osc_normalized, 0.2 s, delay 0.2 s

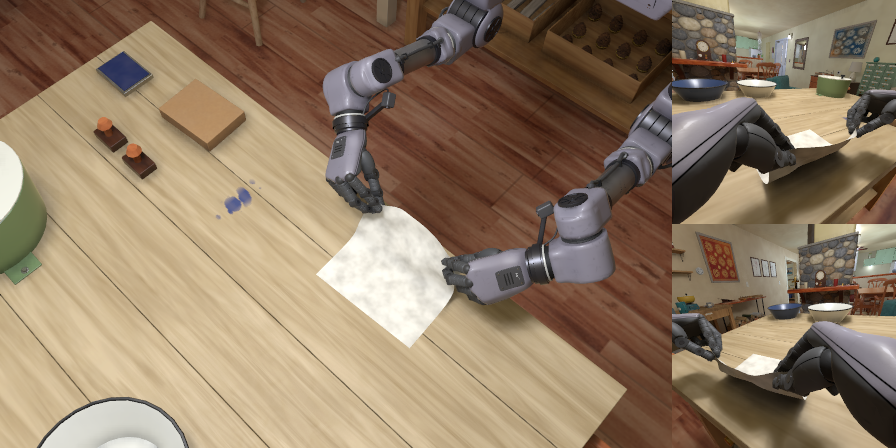R 476 -92 93, 4 71 -70, 96 17 23, 0, tips 15 38 126, 21 51 126, 5 50 127, -12 41 59, -27 39 54. L 477 84 93, 4 -71 -70, -96 17 -23, 0, tips 16 -37 126, 21 -51 126, 5 -49 126, -12 -42 59, -27 -39 54. Base. Camera 973 344 1120, -35 -38 -86, -70 71 -3

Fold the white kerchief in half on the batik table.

[0.022, 0.000, 0.006, -0.001, 0.053, 0.000, 1.00, 0.000, 0.000, 0.000, 0.000, 0.000, 0.000, 0.000, 0.000, 0.000, 0.000, 0.000, 0.000, 0.000, 0.000, 0.000, 0.027, 0.004, 0.011, 0.011, 0.054, 0.000, 1.00, 0.000, 0.000, 0.000, 0.000, 0.000, 0.000, 0.000, 0.000, 0.000, 0.000, 0.000, 0.000, 0.000, 0.000, 0.000, 0.000, 0.000, 0.000]
